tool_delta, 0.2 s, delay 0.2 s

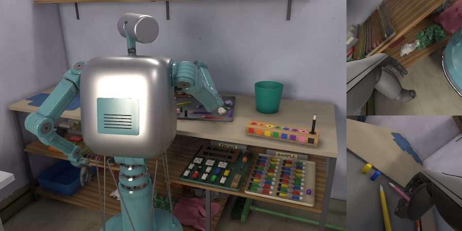R 13 631 1867, -10 99 12, -89 -14 43, 11, tips 17 28 106, 17 65 108, 6 43 74. L -513 978 1488, -5 97 -25, -19 -26 -95, 46, tips 15 -16 124, 21 -77 125, 4 -77 125. Base. Camera 1456, -1 38 93, 100 4 0

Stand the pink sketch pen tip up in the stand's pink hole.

R481558528499500494501t500500500i500500500m500500500 L500500500500500500501t500500500i500500500m500500500 B500500500
